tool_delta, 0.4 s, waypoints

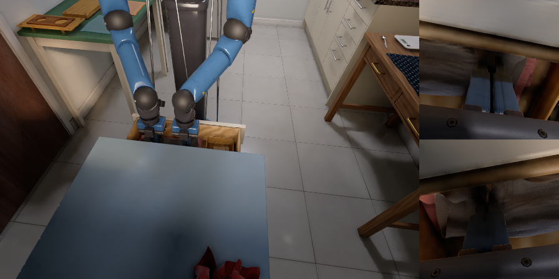R -197 704 581, 0 100 0, 99 0 -11, 3. L -71 704 569, 0 100 0, 99 0 -11, 7. Base. Camera 727, 2 76 65, 100 -3 0

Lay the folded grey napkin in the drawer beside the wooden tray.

R500499507500500500501 L500500506501500500498 B500500500
